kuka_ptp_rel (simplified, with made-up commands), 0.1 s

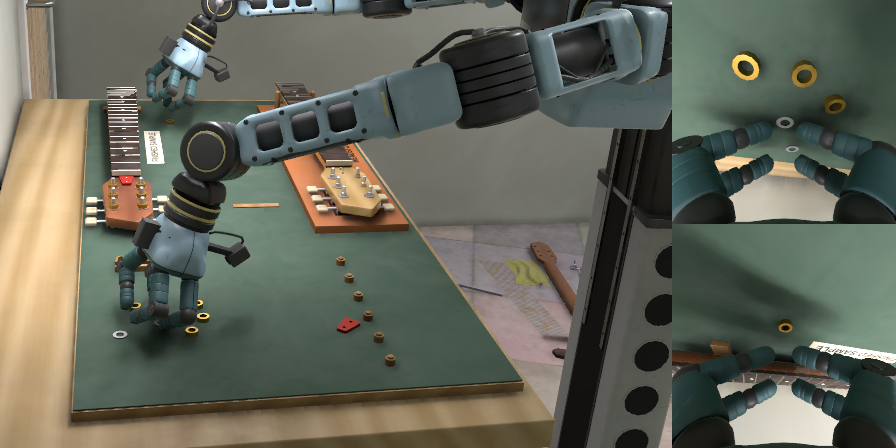R joints 68 42 -67 47 -95 54 66, 694 -371 47, 49 20 -85, -38 93 0, 14, tips 19 -15 109, 19 15 109, -19 15 109, -19 -15 109. L joints 87 40 -112 57 -97 50 137, 665 376 17, 38 15 -91, -37 93 0, 20, tips 19 18 109, 19 -18 109, -19 -18 109, -19 18 109. Torso joints 718. Base. Camera 580 1346 574, -12 -91 -40, -99 10 7

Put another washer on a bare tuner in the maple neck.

R: GRIP(14.2)
L: PTP_REL {A1 -0.02, A2 -0.02, A3 0.02, A4 -0.05, A5 0.02, A6 0.01, A7 -0.04}
L: GRIP(19.8)
